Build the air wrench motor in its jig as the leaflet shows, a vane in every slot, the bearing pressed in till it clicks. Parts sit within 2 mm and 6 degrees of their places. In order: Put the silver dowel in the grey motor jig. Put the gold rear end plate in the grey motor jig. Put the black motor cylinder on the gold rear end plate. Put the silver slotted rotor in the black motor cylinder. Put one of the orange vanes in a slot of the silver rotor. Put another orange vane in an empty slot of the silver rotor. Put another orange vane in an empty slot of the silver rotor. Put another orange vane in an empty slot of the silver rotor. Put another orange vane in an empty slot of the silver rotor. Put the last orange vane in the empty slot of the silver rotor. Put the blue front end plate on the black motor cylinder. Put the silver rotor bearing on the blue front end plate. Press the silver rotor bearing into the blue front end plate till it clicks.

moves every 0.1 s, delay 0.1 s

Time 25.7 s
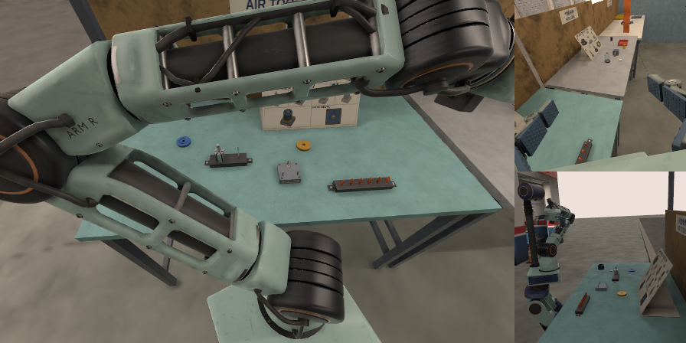C551 R595538324587532539545484412138e449535288

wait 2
R501502501499499500500
R501504503498498501500
R502506505498497502500e505494502
R503508507497496502500e507493503
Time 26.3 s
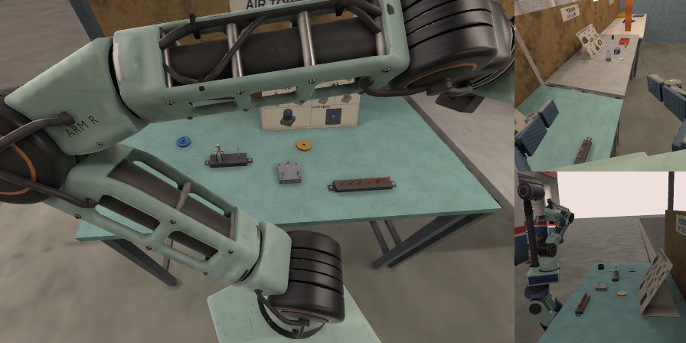C551 R595540326585534540548483414138e450533288

R503510509496494503500e509489501
R503513511495493503500e512487500
R504514513494492503500e513485499
R504516515494490503500e517482499
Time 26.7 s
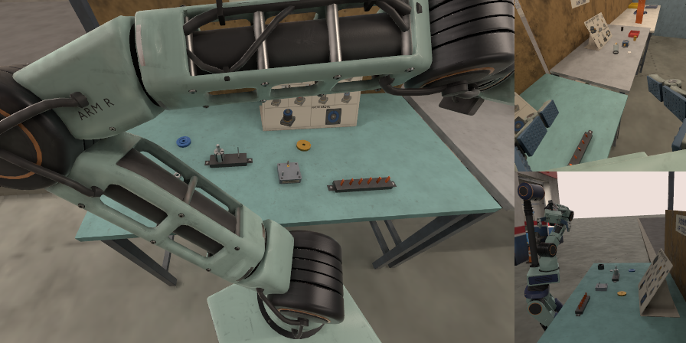C551 R597545330579541546557478421138e455528288

R503516516494488504500e519481499
R502517518494486504500e522480498
R501518520495485503500e525479497
R501517522496483502500e527477496
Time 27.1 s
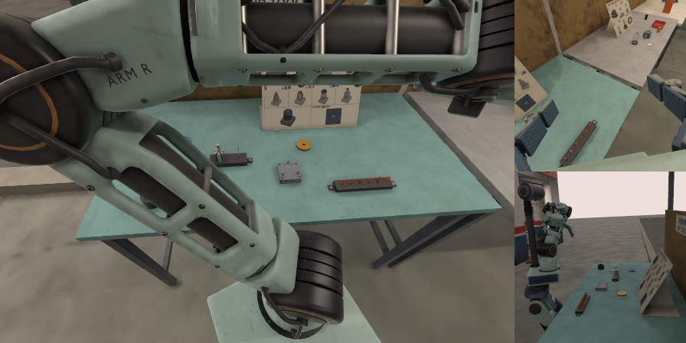C551 R598551337568549555571475434138e462521288

R500516523496482501500e530477496
R499514524498481500500e533478495
R498512525500480499500e536479494
R497509526501479498500e539479492
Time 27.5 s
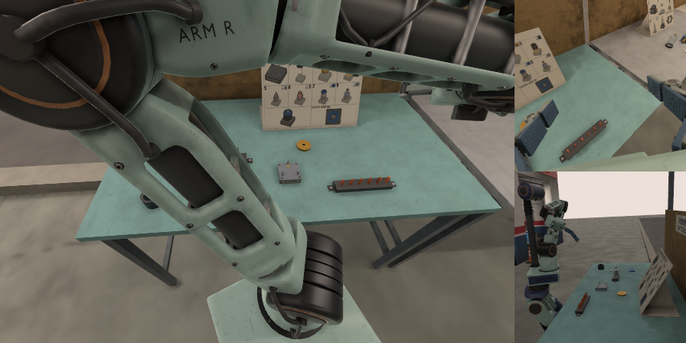C551 R597559349547552571588473461138e479509286

R495506528503478497500e541480490
R491503529505478497500e543483488
R485503532506477498500e544485484
R475505535505478501500e542488482
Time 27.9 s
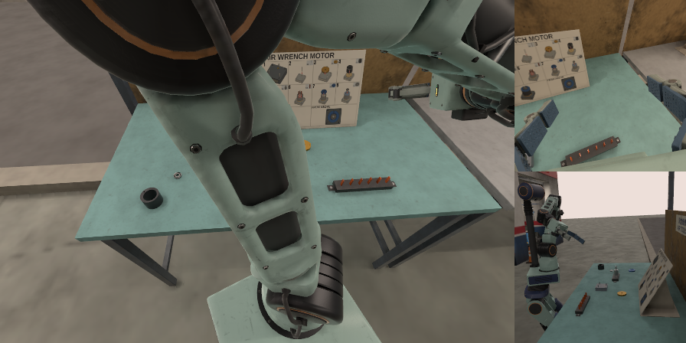C551 R593561363522546586595471491138e497501280

R466510533502482504500e533491483
R462513528498485506500e523495486
R461515524495488507500e518497490
R462516521493489507500e516498492
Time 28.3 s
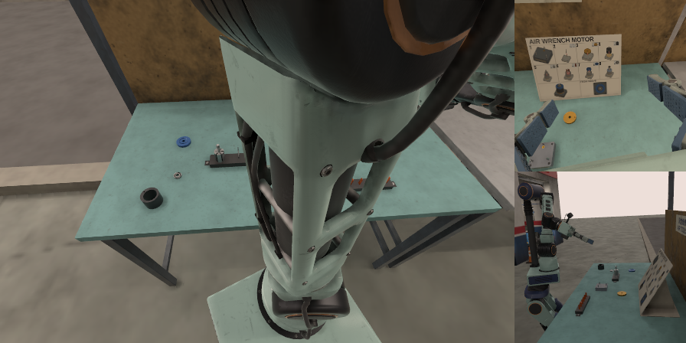C551 R579565374500547588597478512138e507499275

R461516519492490506500e516498494
R460517517492490506500e515499497
R460518516491490505500e515499500
R460519515491490504500e515499502
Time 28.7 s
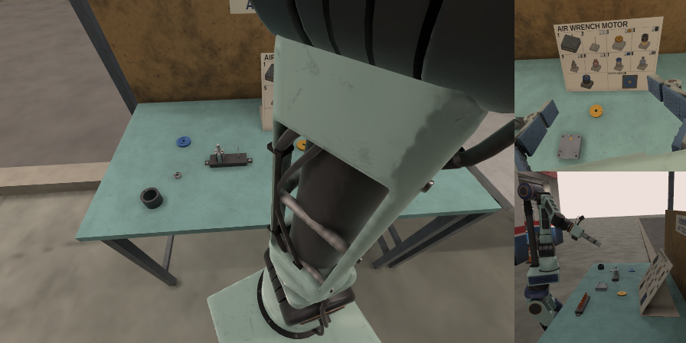C551 R562573382482557580595489529138e514498273

R460519514491491503500e514499504
R461518511491491502500e513500506
R460519510491491502500
R462519510492492501500
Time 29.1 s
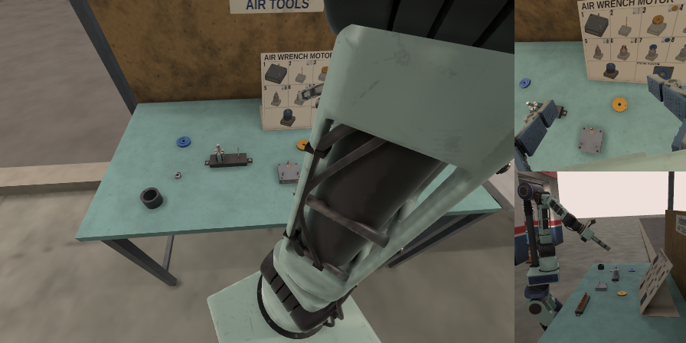C551 R542582388468567567589499545138e522498276

R462519508492492499500
R463518506492492498500
R463518506492492498500
R464518505493493498500e503502515
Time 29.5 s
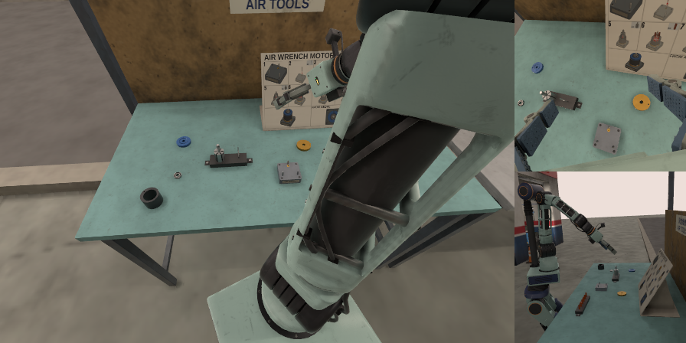C551 R526590392462576553583503555138e525499281

R466517504494494498500e499502514
R463518503494493497500e497502515
R465518502494493496500
R469515501495494496500
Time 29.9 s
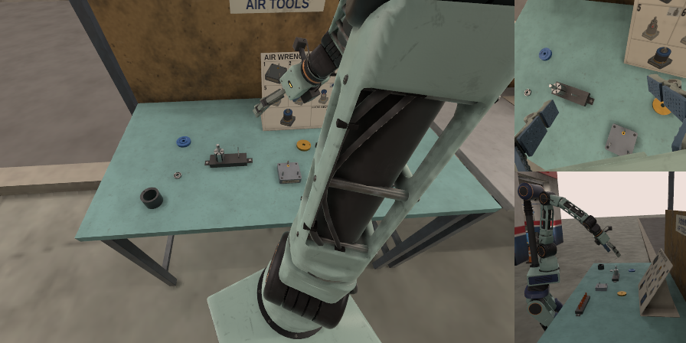C551 R513597393461581543579505562138e525499286

R471513501497494496500
R472513500497495496500e493502511
R473512499497495496500e491502510
R474511499498495496500e492502510
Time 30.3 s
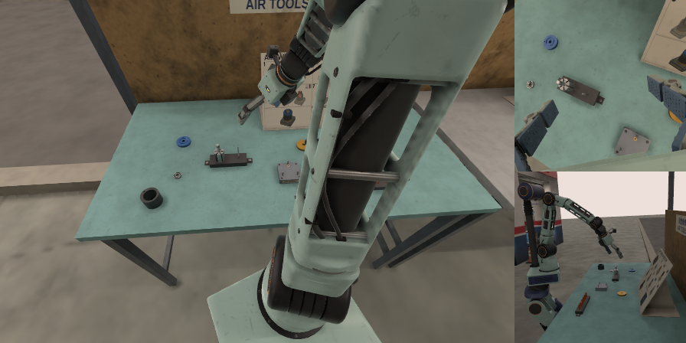C551 R500603393463586535573504568138e523500291

R478510500498496497500e493502509
R480508499498496497500e493502508
R482508499499497497500e493502506
R483507499499497497500
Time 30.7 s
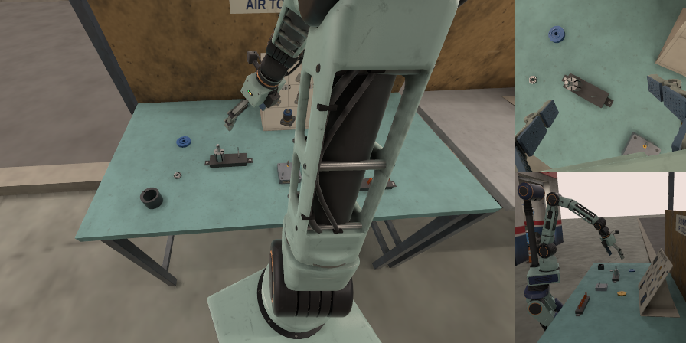C551 R490607393465589530569502573138e520501296

R486506499499497498500
R488504499500498498500
R491504499500498498500
R493503498
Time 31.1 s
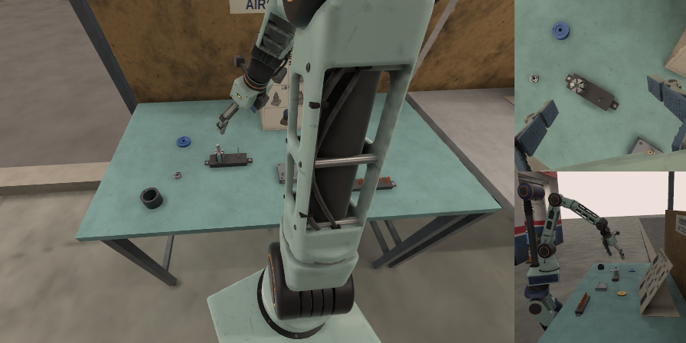C551 R484610392468590528566500575138e517502298

R495502499500499500500
hold
R499500500
hold
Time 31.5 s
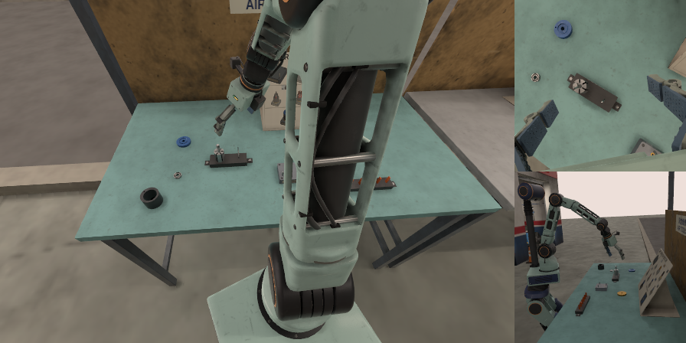C551 R483611392468590528565500576138e517502298

hold
R501509498500500500460
R502518496500500500460
R502521495500500500460
R501522494500500500460
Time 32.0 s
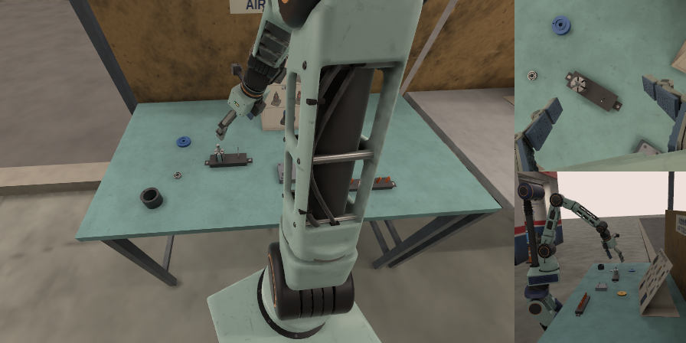C551 R483617390467590528565500576115e517503301

R501522493500500500460
R502522494500500500460
R502522495500500500460
R501521496500500500460
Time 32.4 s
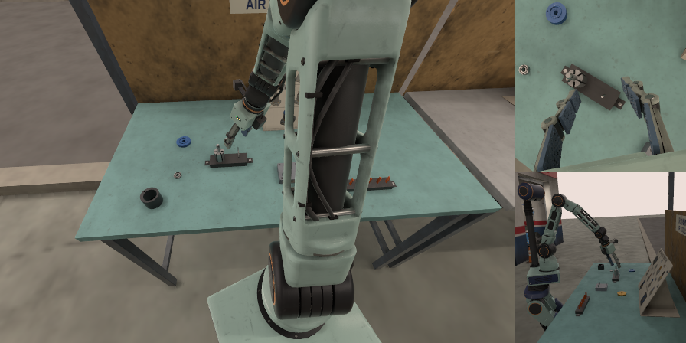C551 R484625388467590528565500576064e517504304

R500519497500500499463
R501518499
R500517499500500500500
R500516499
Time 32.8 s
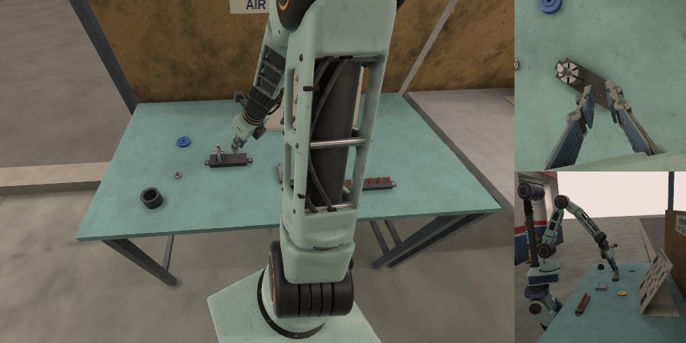C551 R484635387468591528565500576020e518507310

R500508500
R500503500
hold
hold
R500499500500500500480
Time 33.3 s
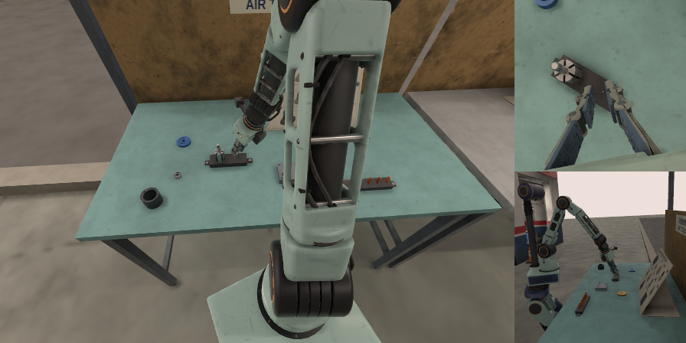C551 R484637387468591528565500576020e518508312

hold
hold
hold
hold
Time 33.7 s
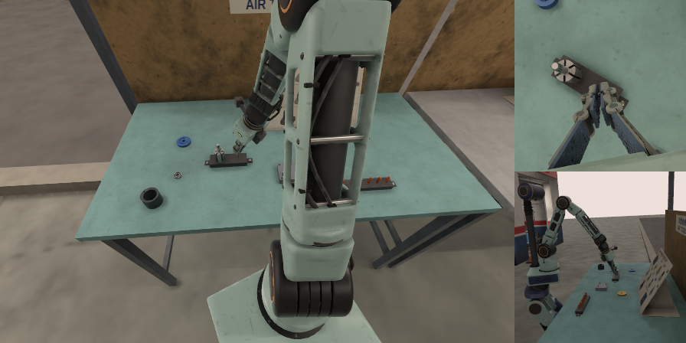C551 R484637387468591528565500576003e518508312

R500500500
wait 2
R500492500
R500483500
R500478499
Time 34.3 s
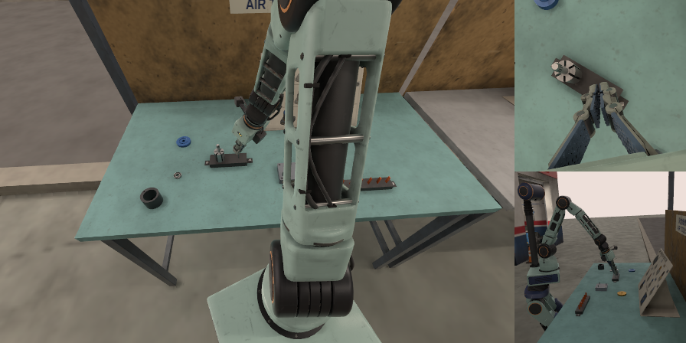C551 R484636387468591528565500576003e518507310

R502478499
R511477497
R522478494
R536485490
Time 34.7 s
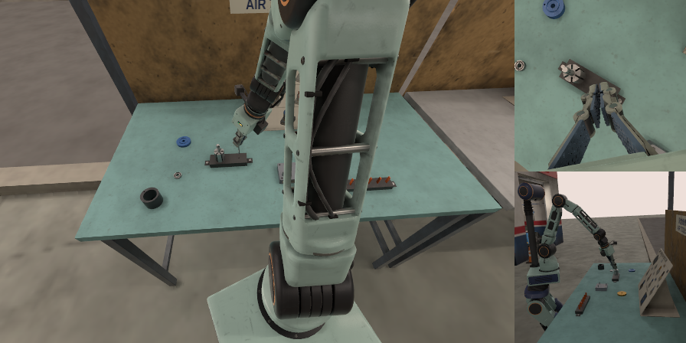C551 R487625386468591528565500576003e518503300

R545493488
R549496487
R550497485
R550497485
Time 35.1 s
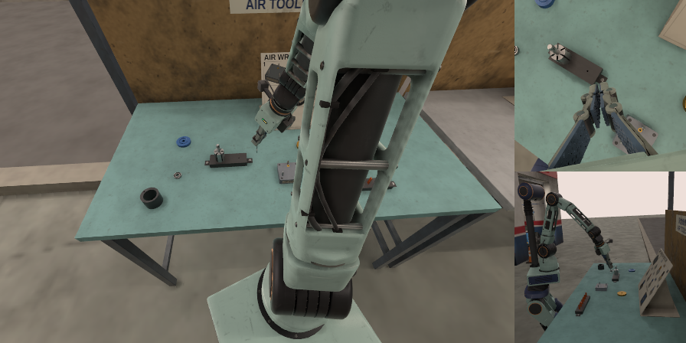C551 R504621381468590528565500576003e522501296

R550497486
R549497486
R546498487
R533505490
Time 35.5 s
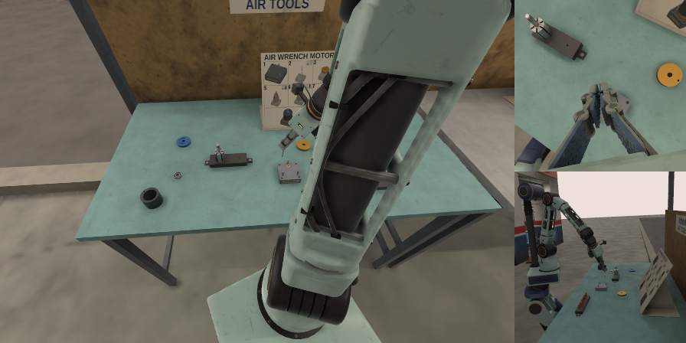C551 R526620375467590528565500576003e526501292

R520512494
R509510498
hold
hold
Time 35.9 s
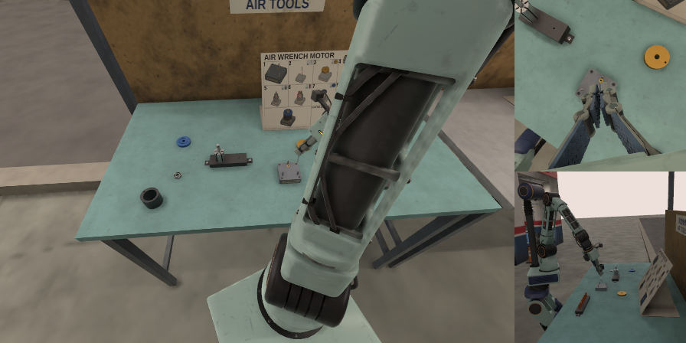C551 R536623372467590528565500576003e529501295

hold
hold
R494504504
R488507508
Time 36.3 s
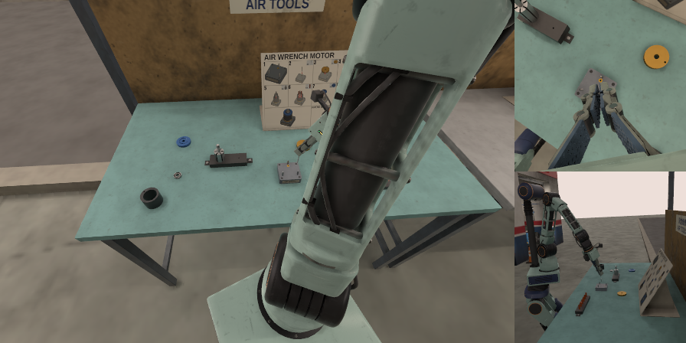C551 R536623372468590528565500576003e529502295

R486509510
R487509509
R491510506
R496511503
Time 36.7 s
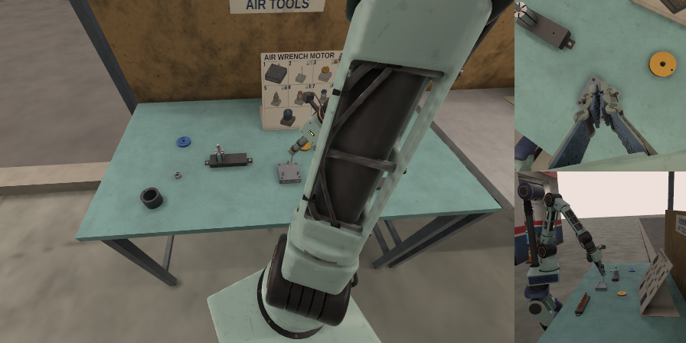C551 R531626376468591527565500576003e529503299

R499512500
R500511500
R500510500
R500508500
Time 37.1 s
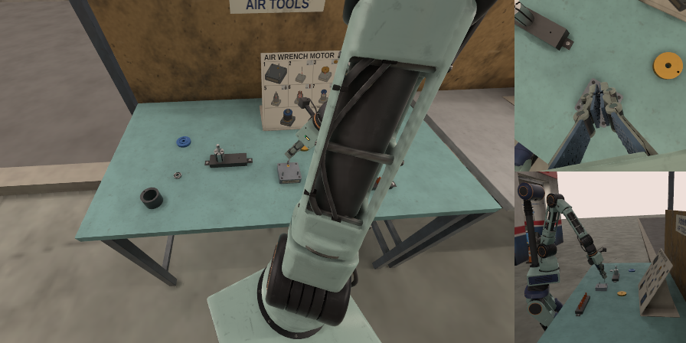C551 R530632377468591528565500576003e530504303

R500504500
hold
hold
R500503500
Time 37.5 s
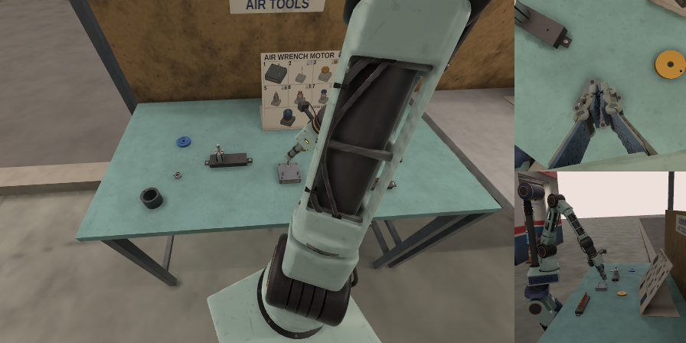C551 R530633377468590528565500576003e530505304

R500505500
R500507500
R500506500
hold
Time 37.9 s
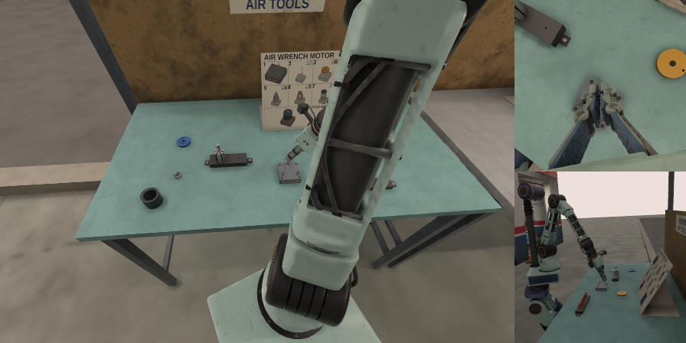C551 R530636377468591528565500576003e531505305

R500501500500500500519
hold
hold
hold
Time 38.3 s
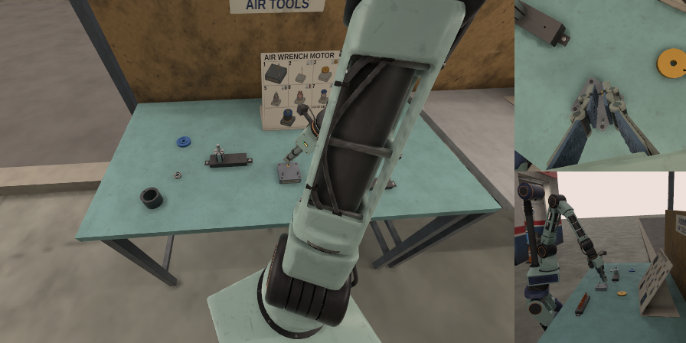C551 R530636377468591528565500576017e531506306

hold
hold
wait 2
R500491500
R500481499500500500540
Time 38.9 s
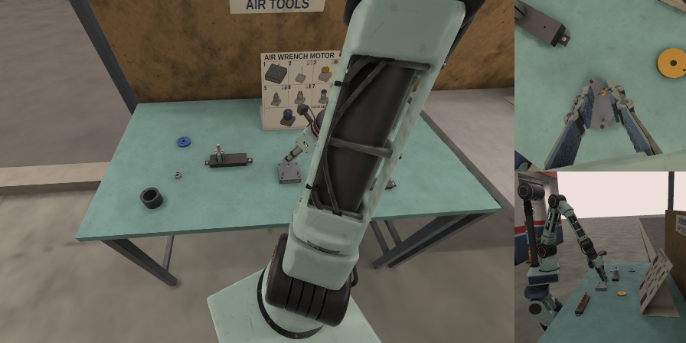C551 R530635377468591528565500576025e531505305

R499476498500500500540
R497477496500500500540
R495485491500500500540
R493493487500500500540
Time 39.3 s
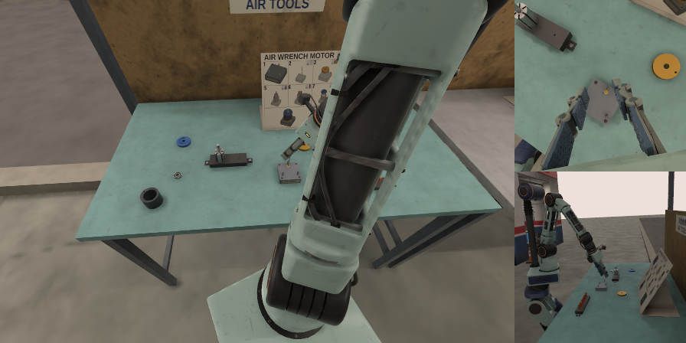C551 R529626374468590528565499576056e527502296

R495499491499500500529
hold
hold
hold
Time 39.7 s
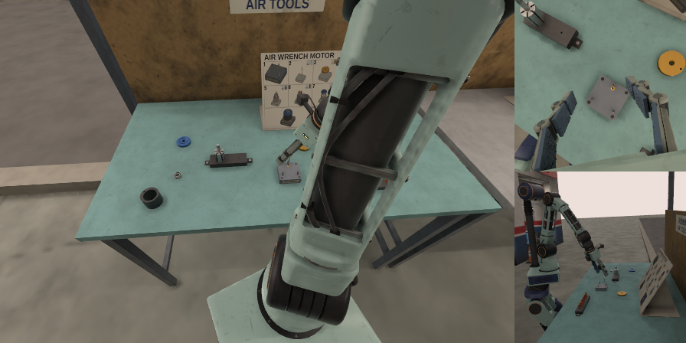C551 R527625372468591528565500576085e527501294

hold
R505495508500502500500
R510492517501505500500
R517495528501509501500
R522499537500512501500
